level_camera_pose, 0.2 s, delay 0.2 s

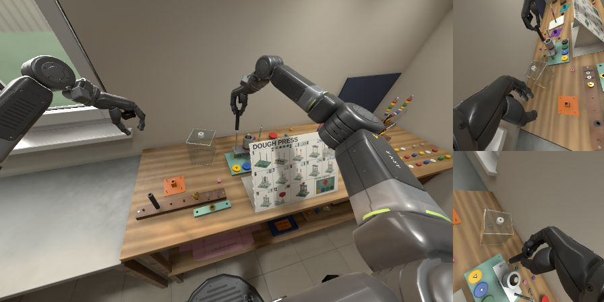R 55 331 620, -2 100 -2, -70 0 71, 9, tips 16 34 125, 25 58 126, 6 57 125, -10 43 56, -22 41 51. L -322 302 441, 0 100 0, -64 0 -77, 27, tips 15 -26 125, 24 -68 125, 6 -68 125, -10 -40 66, -21 -39 59. Base. Head -15 42. Camera 635, 0 68 74, 100 0 0
R514583405498600498430500571009t500500500i500500500m500500500r500500500l500500500 L419575360500600500436500423027t500500500i500500500m500500500r500500500l500500500 B500500500 E500500

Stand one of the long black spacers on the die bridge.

R514586405498600498430500571000t503515496i497487495m500498499 Ll500500499
